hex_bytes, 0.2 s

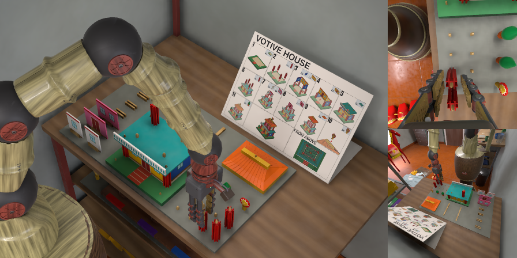R 24 1375 918, 0 100 0, 67 0 74, 36. Base. Camera 1461, 0 75 66, 100 0 0

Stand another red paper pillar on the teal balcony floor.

8027F283E807803800DBE800800800
